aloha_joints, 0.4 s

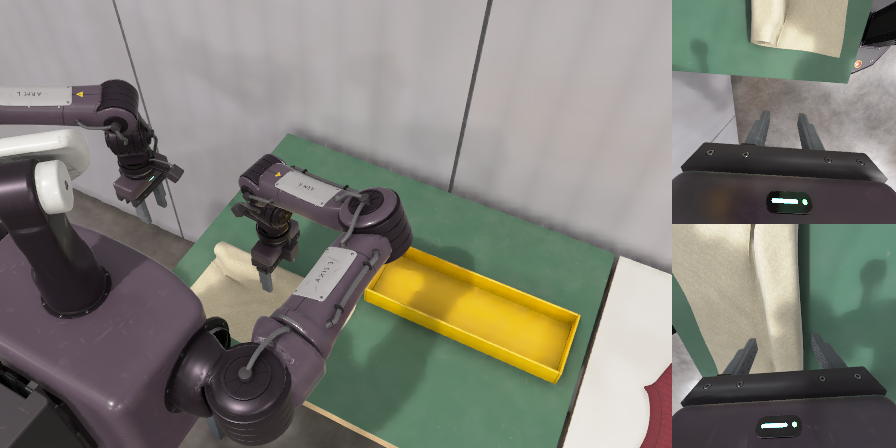R joints 93 7 -113 85 -68 5 79, 461 10 60, -1 -1 -100, 100 0 -1, 78. L joints 116 62 -121 118 -77 6 54, 415 281 157, 1 0 -100, -100 0 -1, 40. Torso joints 741. Base. Camera -167 -465 1162, 56 30 -77, 48 -88 0
[2.025, 1.081, -2.115, 2.062, -1.346, 0.112, 0.935, 0.36, 1.629, 0.119, -1.974, 1.482, -1.184, 0.094, 1.373, 0.71, 0.741, 0.000, 0.000, 0.000]

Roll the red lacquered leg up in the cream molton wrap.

[2.039, 1.104, -2.112, 2.059, -1.364, 0.121, 0.910, 0.36, 1.581, 0.081, -1.997, 1.417, -1.151, 0.071, 1.354, 0.71, 0.741, 0.000, 0.000, 0.000]
